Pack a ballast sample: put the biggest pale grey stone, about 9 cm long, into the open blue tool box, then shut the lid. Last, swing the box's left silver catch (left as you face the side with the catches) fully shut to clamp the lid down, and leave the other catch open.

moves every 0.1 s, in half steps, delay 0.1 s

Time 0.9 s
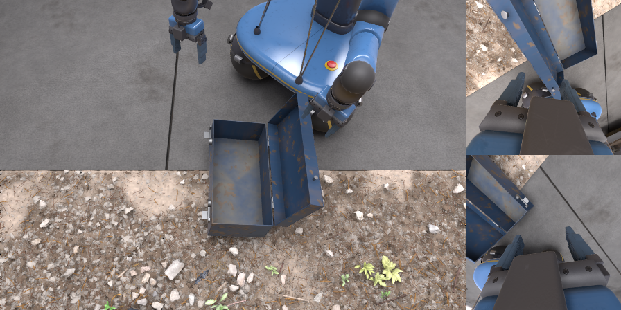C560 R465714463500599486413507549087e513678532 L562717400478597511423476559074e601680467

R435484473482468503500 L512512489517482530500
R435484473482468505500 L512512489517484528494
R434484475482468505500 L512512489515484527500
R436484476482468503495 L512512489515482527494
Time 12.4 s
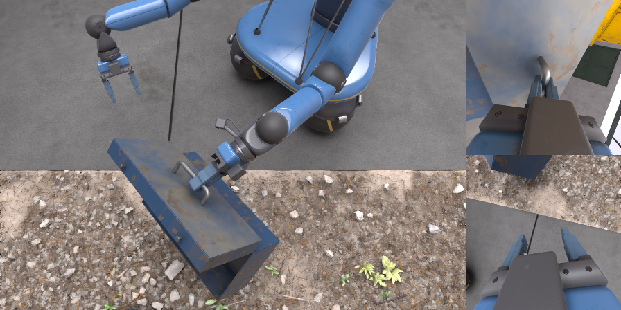C560 R413742442524583449409501458072e468688514 L479700341423541450464409481012e570701430

L507454425495472503500
L506456427495472503500
L506454427495472503500
L507452425495472503500
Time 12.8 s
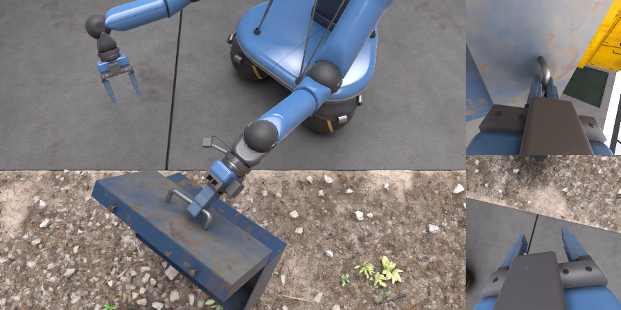C560 R413742442524583449409501458072e468688514 L480698324437542435468409473012e564693424

L505450424493474502500
L505450433493476502500
L505452439493478502500
L503454451493480502500
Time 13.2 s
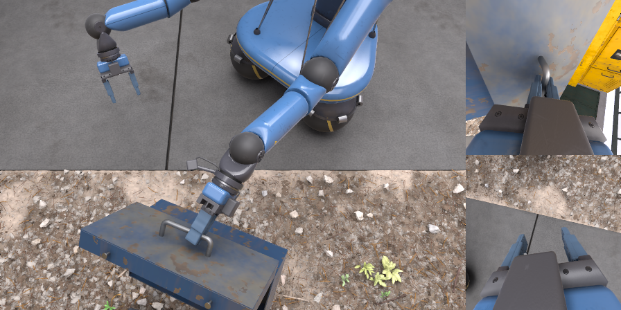C560 R413742442524583449409501458072e468688514 L481696307452542423474409467012e558680416

L502454463493486502500
L501456475495492503500
L500458485495496503500
L500460494
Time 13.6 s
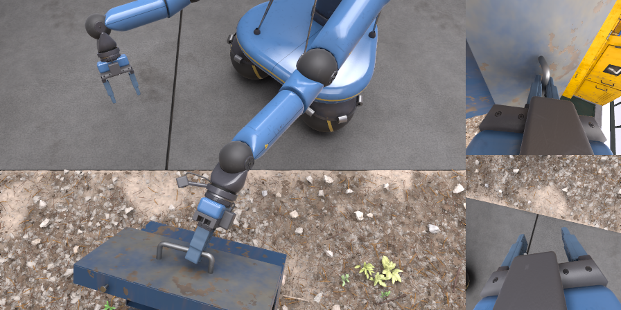C560 R413742442524583449409501458072e468688514 L481695298462542417479409464012e553667410

L500460500494500500500
hold
hold
L498460501
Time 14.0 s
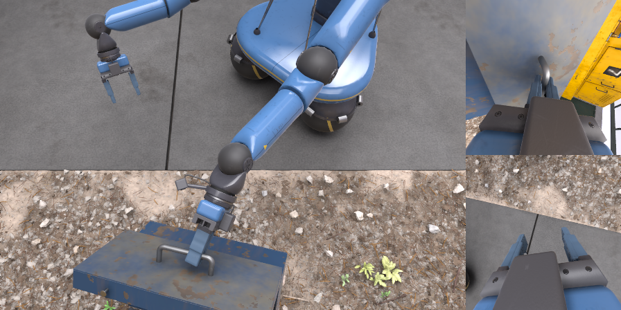C560 R413742442524583449409501458072e468688514 L482695297463542417479409463012e553665409

hold
R501498502 L499466502
R501512502e502520501 L499478502e499522502
R501528502e502540501 L498498501e499538502
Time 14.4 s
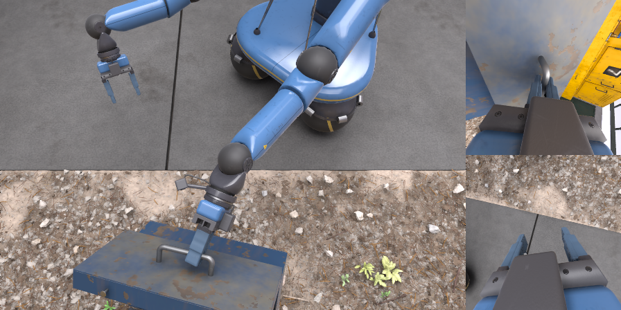C560 R413742442524583449409501458072e468688514 L482695297463542417479409464012e553665409

R499542502e502548501 L498514501e499548502
R500544500e500544500 L499518502e499548502
R500540500e500542500 L499508502493500504500e499544502
R500534500e502542501 L498500501e499542502
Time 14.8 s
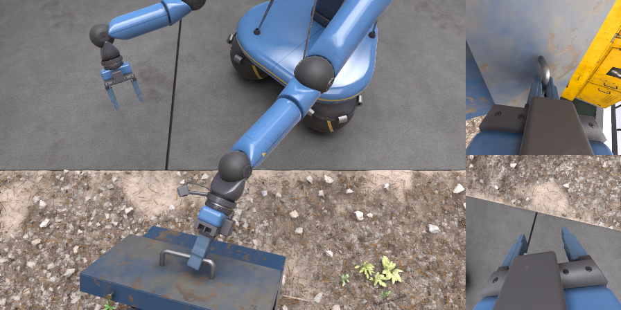C560 R413752442524583449409501458072e468697514 L482705297464542417479409464012e553675409

R501522502e502544501 L498488501e500542500
R501506502e502532501 L500474500e496522499
Re502510501 Le496500499
L498454501
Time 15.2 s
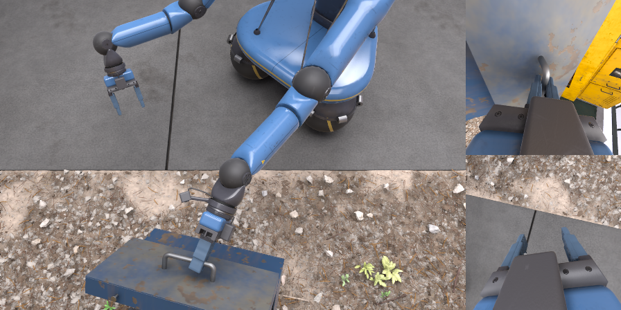C560 R414759442524583449409501459072e468705514 L482712297463542417479409464012e553683409

hold
L499464502493498502500
hold
L498462501
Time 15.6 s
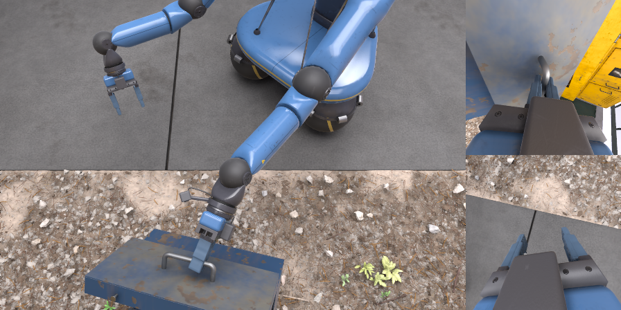C560 R414759442524583449409501458072e468704514 L482711297464541416479409464012e553683410

L496466501
L498470501
L498476506
L500480508493502502500
